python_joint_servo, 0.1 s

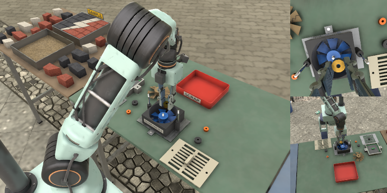R joints 41 32 57 111 -32 55 -152, 467 36 122, -1 0 -100, 8 -100 0, 25. Torso joints 327. Base. Camera -88 -404 812, 52 52 -68, 67 -74 -6
arm.servo_j([0.712, 0.551, 0.999, 1.943, -0.557, 0.966, -2.661])
arm.gripper.move(0.025)
torso.move(0.327)
base.move(0.000, 0.000, 0.000)

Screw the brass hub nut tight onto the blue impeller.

arm.servo_j([0.654, 0.600, 0.966, 1.977, -0.623, 0.902, -2.646])
arm.gripper.move(0.015)
